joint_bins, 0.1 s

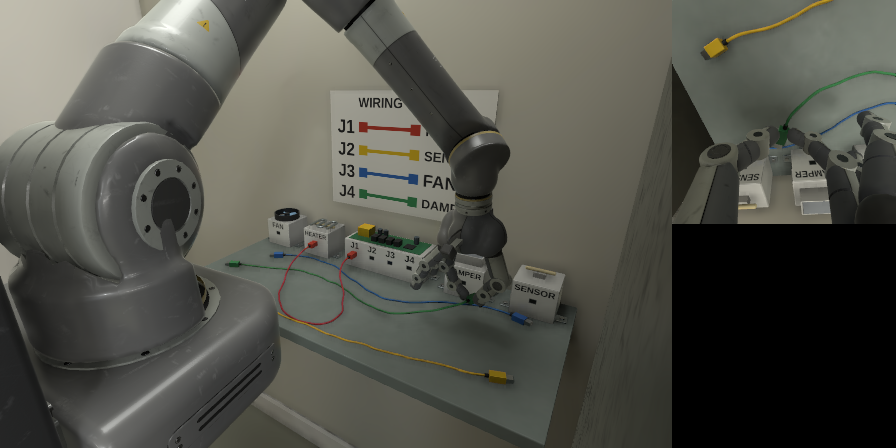R joints -11 46 -41 109 -116 -42 53, 577 -199 80, 14 -4 -99, 26 97 -1, 9, tips 0 -18 175, 30 102 173, 0 14 177, -30 102 173. Torso joints 874. Base. Camera -107 -310 467, 81 48 -35, 50 -87 -2

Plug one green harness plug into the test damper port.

127 130 131 121 125 125 121 1 128 128 128 128 128 128 128 128 128 128 128 128 128 128 128 128
